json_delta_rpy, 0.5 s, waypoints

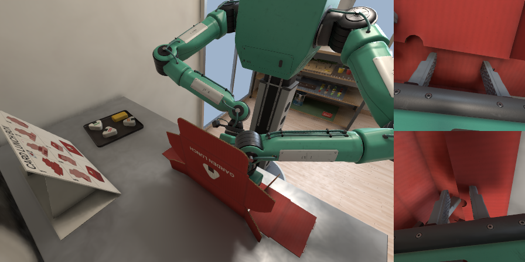R 534 110 42, 54 17 -83, -84 0 -54, 31. L 574 199 15, 1 0 -100, 0 100 0, 70. Base. Camera 940 350 570, -58 -54 -62, -68 73 0

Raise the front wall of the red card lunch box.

{"right": {"position": {"x": 5.8, "y": -1.6, "z": -3.7}, "rotation": {"roll": 0.2, "pitch": -1.2, "yaw": -0.2}}, "left": {"position": {"x": -2.6, "y": 0.7, "z": -11.8}, "rotation": {"roll": 0.3, "pitch": 0.7, "yaw": -0.5}}, "base": {"forward": 0.1, "left": 0.1, "turn_left": 0.0}}
